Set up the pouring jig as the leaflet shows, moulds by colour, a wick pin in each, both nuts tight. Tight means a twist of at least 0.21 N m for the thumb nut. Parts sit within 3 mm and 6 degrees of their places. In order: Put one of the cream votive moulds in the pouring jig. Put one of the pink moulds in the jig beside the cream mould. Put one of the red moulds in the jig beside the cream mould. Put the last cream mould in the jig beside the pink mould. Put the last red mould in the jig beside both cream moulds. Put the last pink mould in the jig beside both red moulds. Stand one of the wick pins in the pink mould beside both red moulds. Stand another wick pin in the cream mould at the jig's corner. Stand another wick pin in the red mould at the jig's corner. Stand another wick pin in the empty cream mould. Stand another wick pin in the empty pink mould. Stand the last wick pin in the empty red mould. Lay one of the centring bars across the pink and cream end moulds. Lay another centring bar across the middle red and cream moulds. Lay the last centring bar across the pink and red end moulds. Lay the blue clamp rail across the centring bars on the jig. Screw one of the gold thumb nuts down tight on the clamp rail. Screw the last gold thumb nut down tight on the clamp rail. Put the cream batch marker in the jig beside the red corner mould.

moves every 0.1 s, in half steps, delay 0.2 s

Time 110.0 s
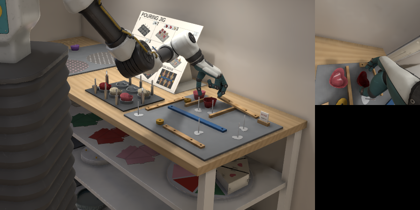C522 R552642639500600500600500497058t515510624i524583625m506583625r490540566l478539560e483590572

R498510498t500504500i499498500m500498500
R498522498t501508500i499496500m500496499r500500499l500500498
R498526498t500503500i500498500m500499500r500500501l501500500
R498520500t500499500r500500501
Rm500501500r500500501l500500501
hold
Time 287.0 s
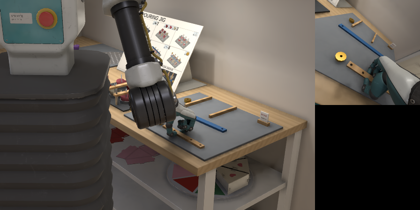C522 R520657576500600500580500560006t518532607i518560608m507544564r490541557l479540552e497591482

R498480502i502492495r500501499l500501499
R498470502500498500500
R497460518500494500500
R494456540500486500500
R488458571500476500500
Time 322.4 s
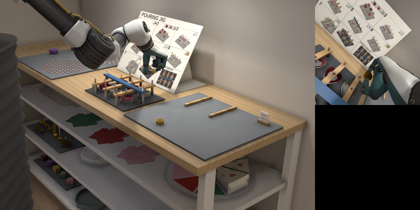C522 R496633666501600500567499574012t518528607i518564608m506545563r490542556l478541551e451584571

R397500558500492500500
R397500558500492500500
R399502556500494500500
R406504551500494500500
R417506545
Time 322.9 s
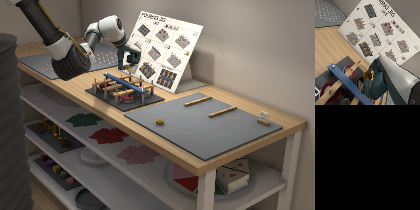C522 R470633681500600500563500578012t518528607i518564608m506545563r490542556l478541551e430598585

R436510535502496500500
R456518522
R476516511
R489508505
hold
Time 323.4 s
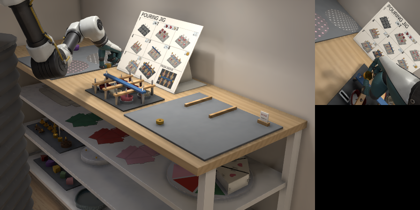C522 R451637691500600500560500580012t518528607i518564608m506545563r490542556l478541551e412603596

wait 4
R498496498
R501498496
hold
hold
R498496500
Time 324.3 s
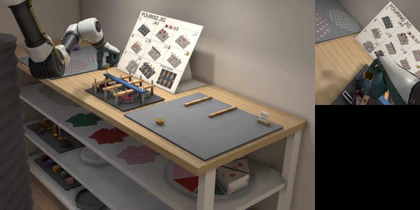C522 R450638692500600500560499580012t518528607i518564608m506545563r490542556l478541551e411603596

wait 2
R498498500498500500500
R496500501
R496504501
R496506499
R498508500
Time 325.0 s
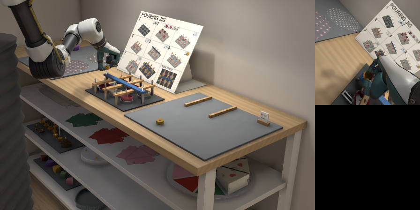C522 R450639692500600499560500580012t518528607i518564608m506545563r490542556l478541551e411603597

R498508500
R498508500
R498508498
R498506498
hold
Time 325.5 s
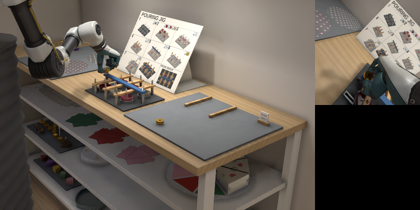C522 R450642692500600500560500580012t518528607i518564608m506545563r490542556l478541551e410603597

hold
Rt499503498i501494498r500501500
R494498497t500501499i501498499
R477498493t500499500i500501500r500499500
R462498486t500496500i500503500r500499500
R473498490500500502500i500501499
R499498494i500497498
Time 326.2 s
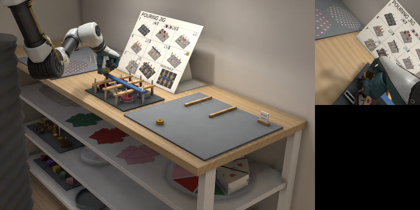C522 R449642692500600500560500580013t517528606i517568608m506545563r490543556l478541551e409603596

R518498490i501494498
R521498483i501493498
R514498474
R510498473i500493498
R520498505i501492497
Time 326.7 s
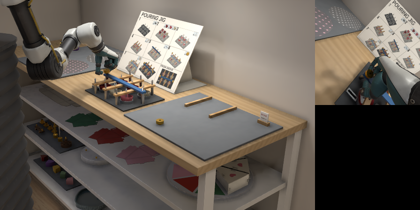C522 R449642690499600500560500580020t517524606i517573609m506545563r490542556l478541551e410604594

R533498539i501492497
R519496539i500497499m500500501
R491496517i499503501m500499505r500498503l501498502
R473496508i499504502l501498503
R469496516m500499504r500500502
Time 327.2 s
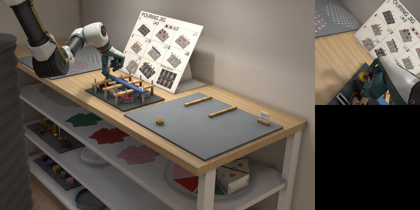C522 R455643693499600499560501580017t516523607i518565606m506545563r490542556l478541551e414602598

R478496527t504501500i500502501m500500502r500500502
R484496528t505502499i500501500l500500501
R476496499r500500502
R467498463t501504498l500500501
R479498461t500502499m500500501l500500501
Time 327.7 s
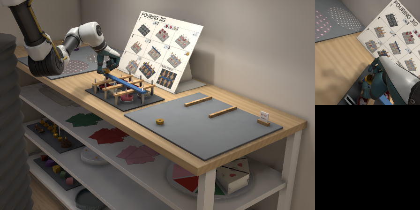C522 R449643695499600500559501580020t518522608i517569608m506544568r490540560l479539554e409602601

R507494481t499500500m500500503r500500502l500500503
R522496489t498499500l500500502
R525496481r500500502
R516498474i499496499m500500501l500500501
R510498473i500495499
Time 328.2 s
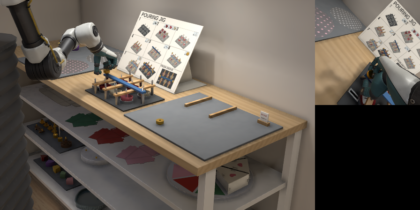C522 R447643691500600500559500580018t518525606i517572608m506544571r490540563l478539557e409604595

R520498505i500494498
R532498541
R518496541
R490496515i500501501m500500501r500500501l501500501
R473496506t502502500i500502501
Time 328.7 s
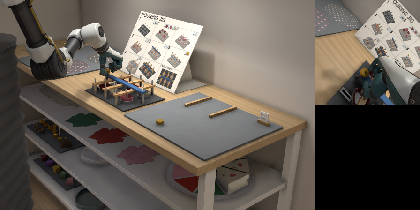C522 R454643691499600500560501580017t517524606i517568607m506544572r490540564l478539558e413602596

R472496514m500500501r500500501
R478496527
R484496530t505502500
R476496501t505503499
R467498463t502504498
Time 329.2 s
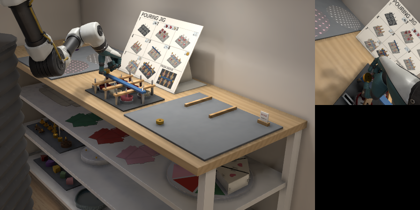C522 R450643694499600499559501580019t515522608i517569608m506544573r490540565l479539559e410602600

R479500461t500502499
R507496481t498500500m500500501r500500501
R522496489
R525496481i499497499
R514498474t499499500
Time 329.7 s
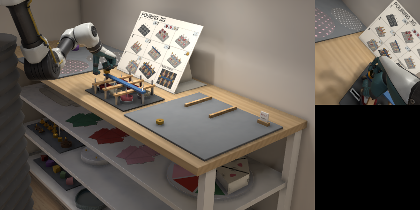C522 R446643691499600500559500580017t519525606i518572608m506544573r490540565l479539559e407604595

R510498473i500495499
R519498507
R532498541i500494498
R519496539i500498499
R490498515i500501500l500500501
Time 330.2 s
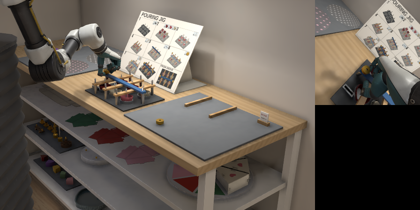C522 R452643688499600500560501580018t517524606i517570608m506544574r490540566l479539559e412604593

R473496506
R472496514t504502500
R478496525
R484496528t506502499
R474496500t505504498
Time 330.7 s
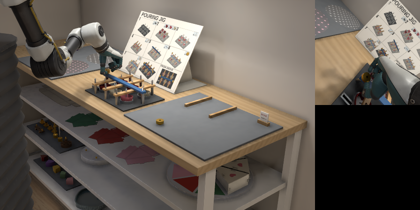C522 R452643693500600499560501580018t513523607i517569607m506544574r490540566l479539560e411602598

R465498465
R479500461t500502499
R509494481t498500500
R524496487
R525496481t498499500
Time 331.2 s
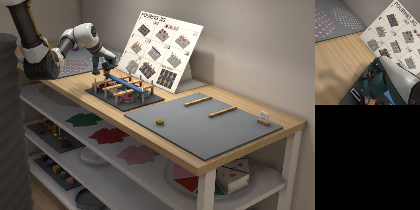C522 R445643691499600500560500580017t519525606i517571608m506544574r490540566l479539560e406604595

R516498474t499499500
R510498473i500495499
R519498507
R530498541i500494498
R518496541i500498499
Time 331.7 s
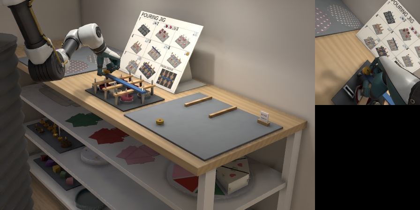C522 R451643687500600500560500580019t517524606i517572608m506544574r490540566l479539560e411604592

R492498515i500501500m500500501
R475496508
R472496514
R478496525t505501500
R486496530
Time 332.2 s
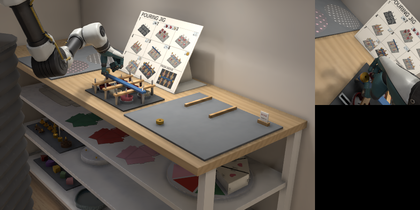C522 R453643693500600499559501580017t514524606i517569607m506544574r490540566l479539560e412602598

R495496507t505503499
R501498478t502504498
R502500470t500504498
Rt499503499
Rt498502499
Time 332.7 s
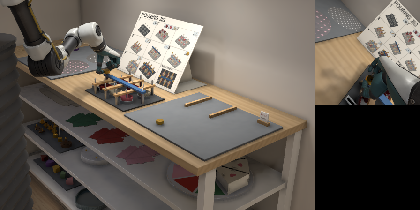C522 R449643694500600500560500580018t520524607i517569607m506544575r490540566l479539560e409602599

Rt498501500
Rt498501500
Rt498500500
hold
hold
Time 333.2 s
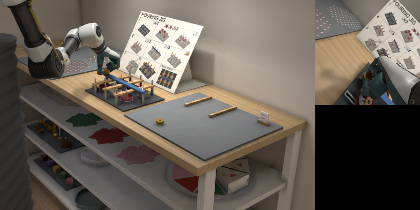C522 R450643692500600500560500580015t518526606i517569607m506544575r490540566l479539560e410603597

R479496491t499499500
R464496485500500498500
R475496488
R503498494t501499501
R520498491i501494499
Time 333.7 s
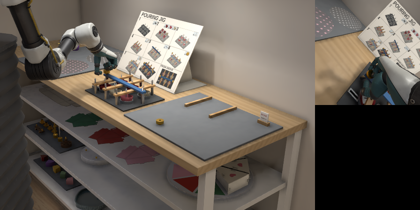C522 R446643691500600500560500580019t516525606i516574609m506544575r490540566l479539560e407604595

R523498481i500494499
R514498472
R510498473i500494498
R519498507i501493498
R532498541
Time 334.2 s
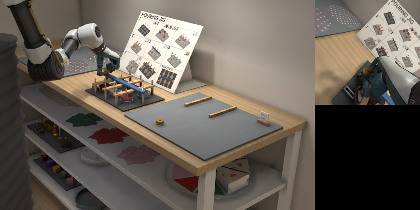C522 R450643688500600500560500580019t517524607i516572609m506544575r490540566l479539560e410604593

R519496539i500498500
R492498515i500502501
R473496508t501502499
R472496514t503502499i500503500
R478496525
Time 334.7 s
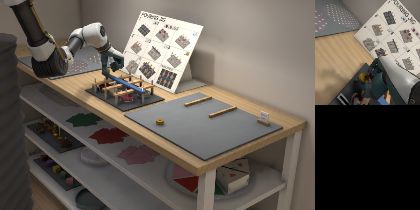C522 R454643693500600499560500580017t515523607i517567607m506544575r490540566l479539560e413602598

R484496528t505502499
R474496500t505503498
R466498467t502504498
R479500463t500502499
R507496483t499500500
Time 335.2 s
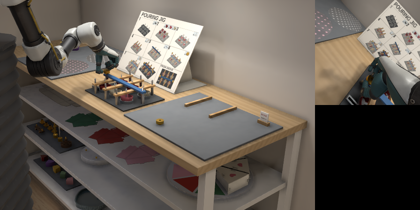C522 R447643694500600500559500580017t519524606i517570607m506544575r490540566l479539560e408602600

R522496487t498499501i499497500
R525496481
R516498474i499495499
R508498475
R519498507i501494499
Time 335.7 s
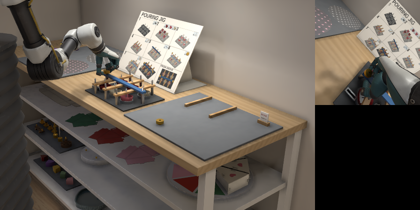C522 R450643689500600500559500580019t517524607i516573609m506544575r490540566l479539560e410604594

R532498541i501494498
R519496539i500498499
R492496515i500502500
R473496506
R472496514t503501499
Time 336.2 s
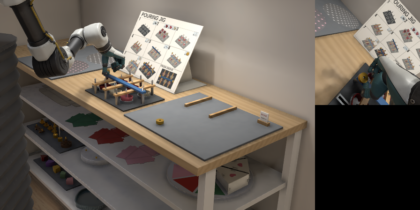C522 R454643693500600499560501580018t515523607i517567607m506544575r490540566l479539560e413602598

R478496525
R482496528t506502499
R474496500
R466498467t503504497
R481500463t500502499
